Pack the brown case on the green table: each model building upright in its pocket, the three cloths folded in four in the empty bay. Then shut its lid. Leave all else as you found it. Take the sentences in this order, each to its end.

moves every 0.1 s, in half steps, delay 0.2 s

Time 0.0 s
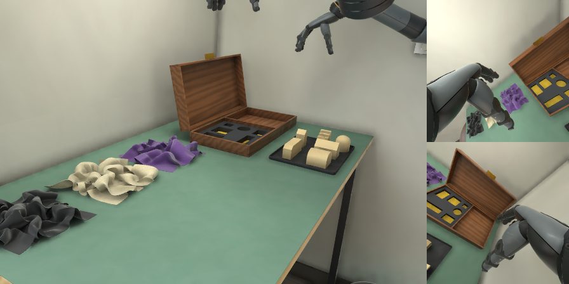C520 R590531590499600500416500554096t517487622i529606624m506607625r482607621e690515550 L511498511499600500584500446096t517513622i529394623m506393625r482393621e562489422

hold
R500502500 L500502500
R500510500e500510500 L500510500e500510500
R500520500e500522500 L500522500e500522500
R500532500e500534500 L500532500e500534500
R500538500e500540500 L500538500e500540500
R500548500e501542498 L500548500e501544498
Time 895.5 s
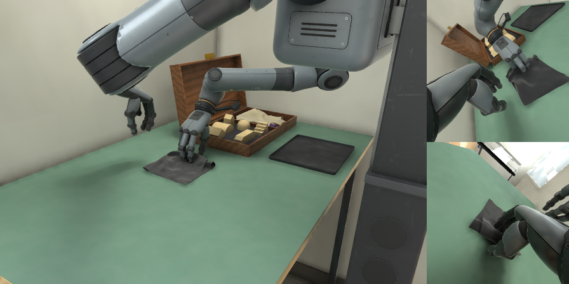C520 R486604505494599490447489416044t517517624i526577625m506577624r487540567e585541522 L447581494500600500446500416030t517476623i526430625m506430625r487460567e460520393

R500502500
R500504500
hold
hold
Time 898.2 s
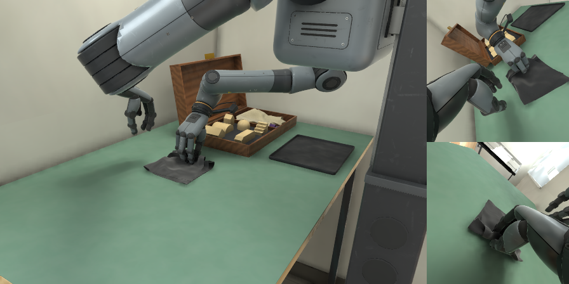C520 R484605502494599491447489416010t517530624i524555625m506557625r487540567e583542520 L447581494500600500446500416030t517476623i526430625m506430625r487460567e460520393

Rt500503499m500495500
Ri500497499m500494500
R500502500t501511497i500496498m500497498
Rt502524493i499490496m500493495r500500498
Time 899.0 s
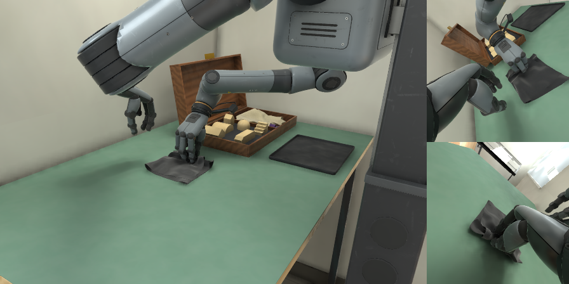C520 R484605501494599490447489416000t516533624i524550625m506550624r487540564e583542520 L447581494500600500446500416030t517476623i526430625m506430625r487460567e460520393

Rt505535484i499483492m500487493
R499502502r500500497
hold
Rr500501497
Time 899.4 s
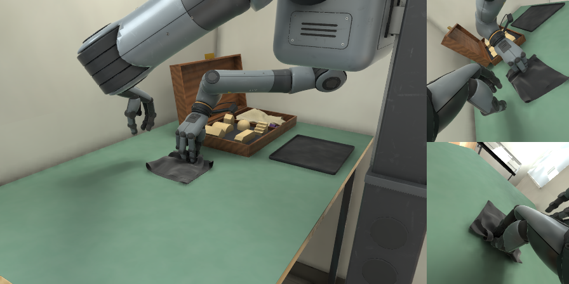C520 R484605501494599490447489416000t516533624i524549624m506550624r487540561e583542520 L447581494500600500446500416030t517476623i526430625m506430625r487460567e460520393

hold
R500498500r500501498
R498496499r500501498
R498490499503500499500r500501499
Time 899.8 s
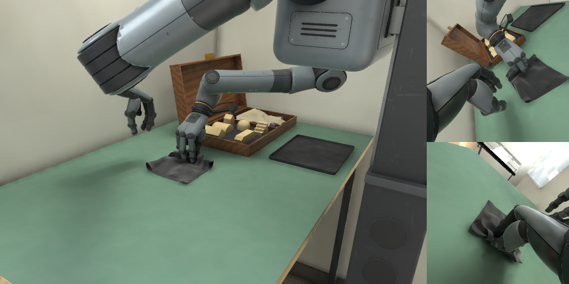C520 R484605501494599490447489416000t516533624i524549625m506550624r487541558e583542520 L447581494500600500446500416030t517476623i526430625m506430625r487460567e460520393

R497482496r500501499
R497478496503500499500
R497476496503500499500t505535485
R497476496
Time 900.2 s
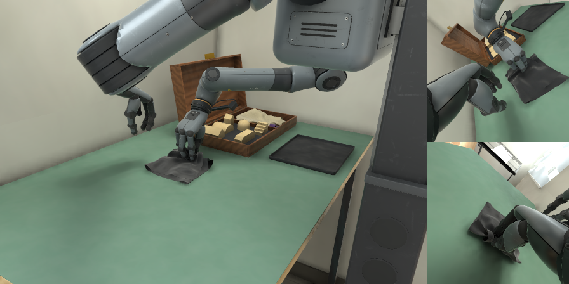C520 R484603501495600492447490416000t516533624i524550625m506550624r486542556e583542521 L447581494500600500446500416030t517476623i526430625m506430625r487460567e460520393

R497476496501500498500
R497478496504500497500m500486492
R497476496
R498476495
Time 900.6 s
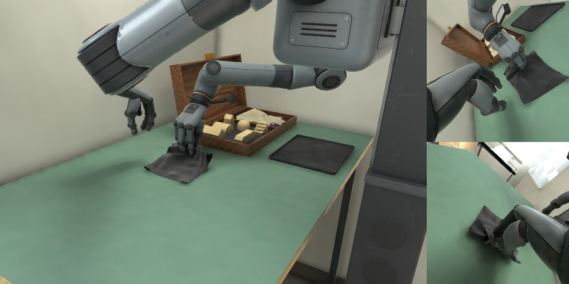C520 R483597500496600493447492416000t516534624i524550625m506550624r486543556e583541522 L447581494500600500446500416030t517476623i526430625m506430625r487460567e460520393

R498476495501500498500
R499480497
R499486497503500499500
R498492499
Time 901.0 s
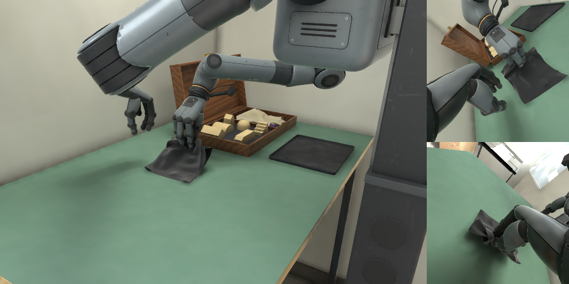C520 R483592499497600495447494415000t516534624i524550625m506550624r486543556e583540523 L447581494500600500446500416030t517476623i526430625m506430625r487460567e460520393

hold
hold
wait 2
R499490497
R498480495501500498500
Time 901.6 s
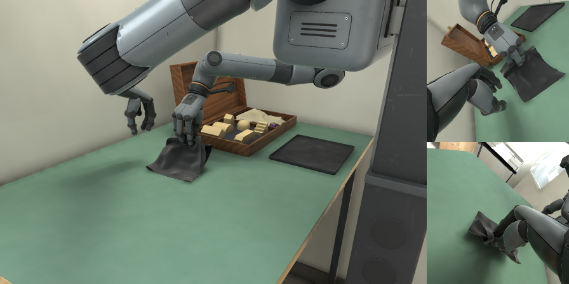C520 R482591499497600496447495415000t516534624i524550625m506550624r486543556e582540523 L447581494500600500446500416030t517476623i526430625m506430625r487460567e460520393

R494468493
R494460490504500497500
R494454490
R495452491504500497500
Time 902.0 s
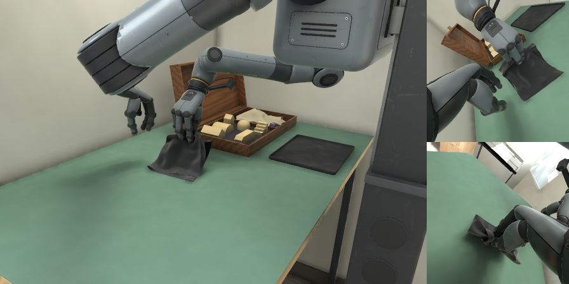C520 R482587498498600496447496415000t516534624i524550625m506550624r486543556e582539524 L447581494500600500446500416030t517476623i526430625m506430625r487460567e460520393

R496450494
R497450496504502497500
R502452501501506498500
R505452503500510500500
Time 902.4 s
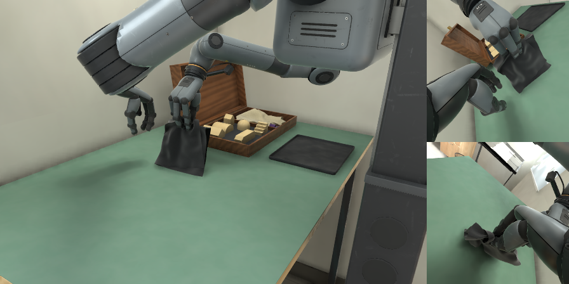C520 R481576497499600499447499415000t516534624i524550625m506550624r486543556e579538526 L447581494500600500446500416030t517476623i526430625m506430625r487460567e460520393

R510452507500512500500
R513450510500514500500e513498501
R513454510500514500500
R511458510501512498500
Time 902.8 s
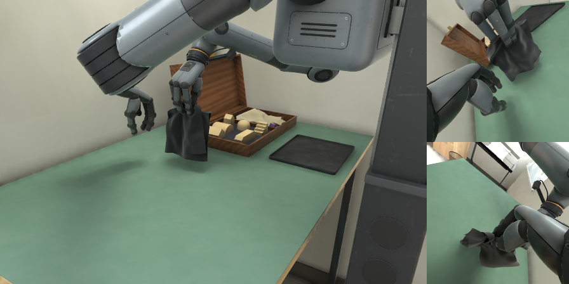C520 R482566498500600500441500419000t516534624i524550625m506550624r486543556e580536528 L447581494500600500446500416030t517476623i526430625m506430625r487460567e460520393

R507468508501508498500
R505478504498506499500
R504488502
hold
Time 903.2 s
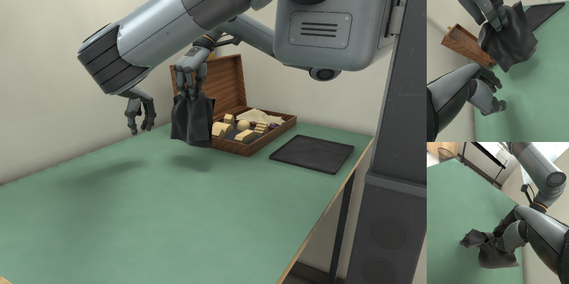C520 R484557500500600500434500425000t516534624i524550625m506550624r486543556e582535529 L447581494500600500446500416030t517476623i526430625m506430625r487460567e460520393

hold
hold
hold
hold
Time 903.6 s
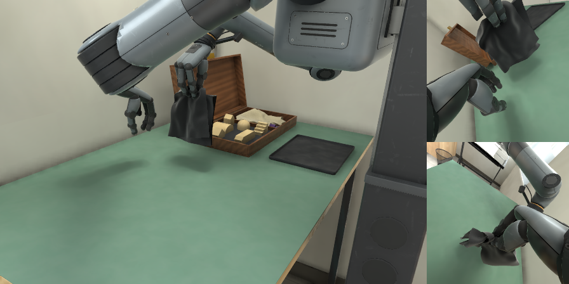C520 R485555500500600499433500426000t516534624i524550625m506550624r486543556e582535529 L447581494500600500446500416030t517476623i526430625m506430625r487460567e460520393

hold
hold
R500500500
hold
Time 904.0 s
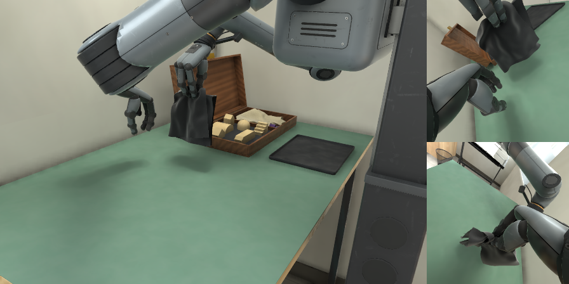C520 R485555500501600499433500426000t516534624i524550625m506550624r486543556e582535529 L447581494500600500446500416030t517476623i526430625m506430625r487460567e460520393

hold
hold
hold
hold
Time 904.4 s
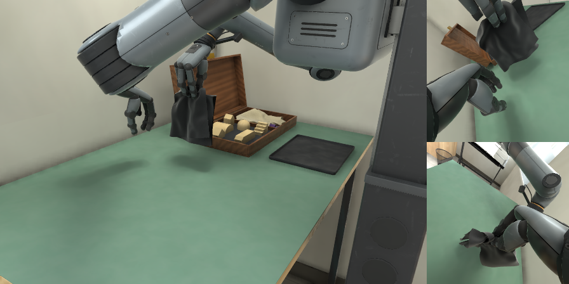C520 R485555500500600499433500426000t516534624i524550625m506550624r486543556e582535529 L447581494500600500446500416030t517476623i526430625m506430625r487460567e460520393

hold
hold
hold
hold
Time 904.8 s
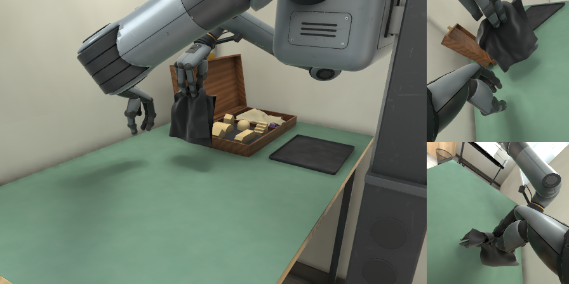C520 R485555500500600499433500426000t516534624i524550625m506550624r486543556e582535529 L447581494500600500446500416030t517476623i526430625m506430625r487460567e460520393

hold
hold
hold
hold
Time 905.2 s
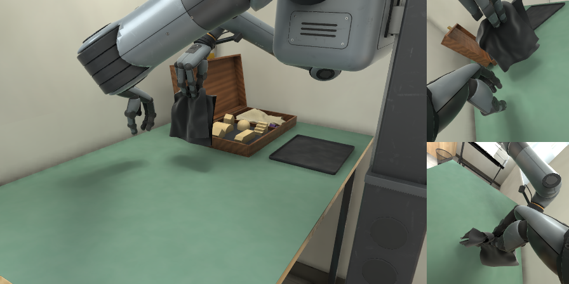C520 R485555500500600499433500426000t516534624i524550625m506550624r486543556e582535529 L447581494500600500446500416030t517476623i526430625m506430625r487460567e460520393

hold
hold
hold
hold
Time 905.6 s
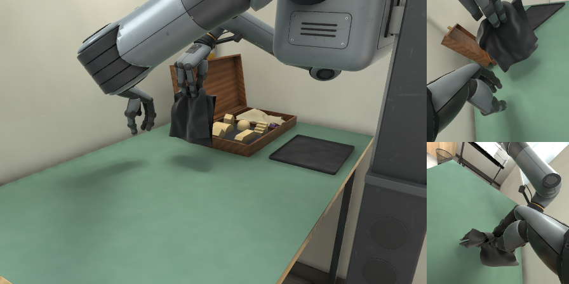C520 R485555500500600499433500426000t516534624i524550625m506550624r486543556e582535529 L447581494500600500446500416030t517476623i526430625m506430625r487460567e460520393

hold
R502500501502502501500
R503498504502504501500
R505498504500506500500
R506498507500508500500
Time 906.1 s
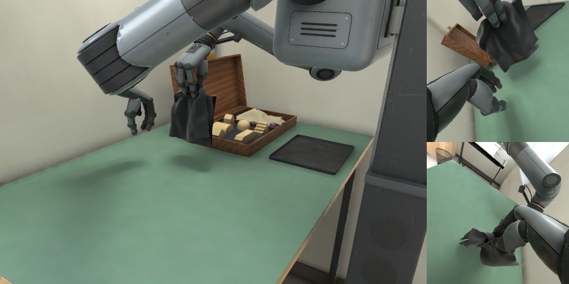C520 R485555500500600500433500426000t516534624i524550625m506550624r486543556e583535529 L447581494500600500446500416030t517476623i526430625m506430625r487460567e460520393

R506498507500510500500
R507498508500510500500
R509498509500510500500
R509498509500512500500
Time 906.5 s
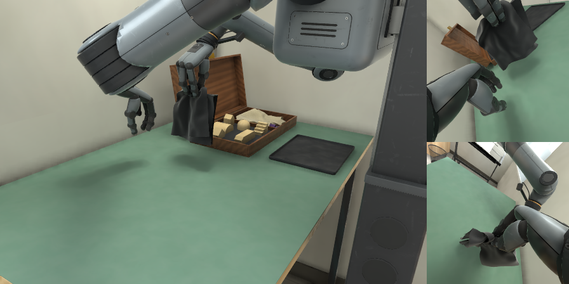C520 R486555502500600500428500430000t516534624i524550625m506550624r486543556e585535529 L447581494500600500446500416030t517476623i526430625m506430625r487460567e460520393

R508498511500514500500
R509496513500514500500
R512496512500514500500
R512496512500516500500
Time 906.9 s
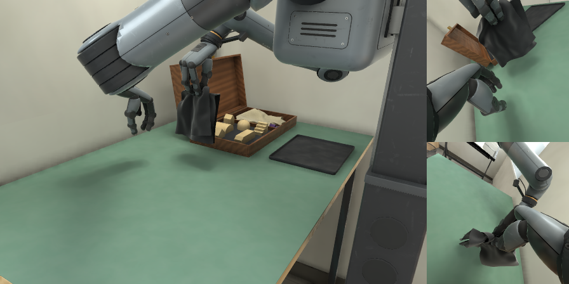C520 R488555504500600500422500437000t515534624i524550625m506550624r486543556e588536528 L447581494500600500446500416030t517476623i526430625m506430625r487460567e460520393

R513496515502518501500
R512496517502520501500
R515496516500522500500
R516494518500522500500
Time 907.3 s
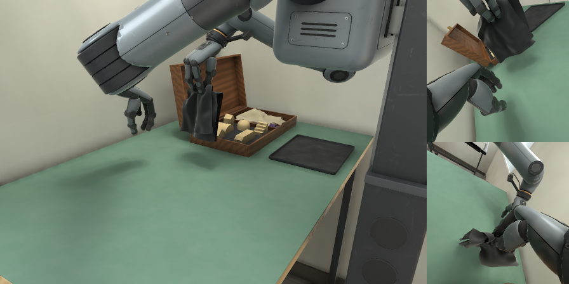C520 R490554507500600500415500447000t515534624i524550625m506550624r486543556e593536527 L447581494500600500446500416030t517476623i526430625m506430625r487460567e460520393

R516496518500522500500
R516496518500524500500e521506483
R516494518500524500500e519508483
R517494519501524498500
